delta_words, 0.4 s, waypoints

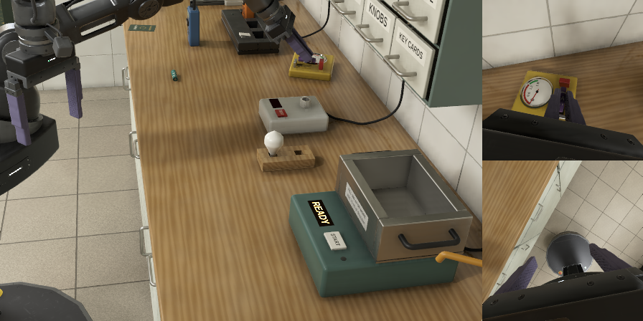R -320 578 1014, 0 100 0, -55 0 -83, 110. L 211 731 1715, 66 75 1, -19 17 -97, 12. Camera 794, 2 54 84, 100 -3 0

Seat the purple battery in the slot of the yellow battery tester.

R right 0 tipaway 0 L left 1 down 14 away 1 tipaway 0 close 12
